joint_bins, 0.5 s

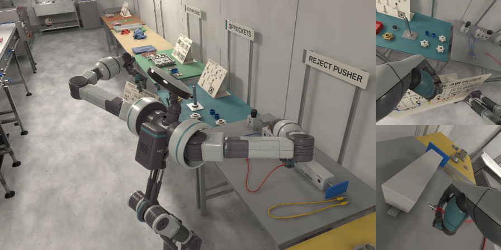R joints 115 53 -111 103 -100 103 -17, 639 -370 42, -1 9 -100, -40 -91 -8, 1, tips 25 41 133, 28 69 135, 9 56 79. L joints 83 119 -58 100 133 -89 6, 321 643 361, -42 -57 -71, -86 0 50, 0, tips 20 -48 153, 27 -64 154, 6 -66 154. Torso joints 488. Base. Camera -732 -1092 1240, 55 66 -51, 74 -67 -6

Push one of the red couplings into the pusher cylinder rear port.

126 122 130 108 128 126 117 1 128 128 128 128 128 128 128 128 128 128 128 128 128 128 128 128 0 128 128 128 128 128 128 128 128 128 128 128 128 128
